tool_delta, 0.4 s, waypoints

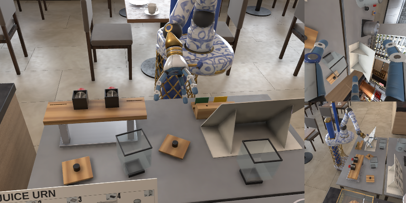R 113 570 761, 9 62 -78, -43 -68 -60, 142, tips 0 -80 147, 69 40 147, -69 40 146. Base. Camera 891, 2 62 79, 100 -3 0

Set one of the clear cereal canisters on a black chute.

R649475536534487471500t500500500i500500499m500500500 B500500500
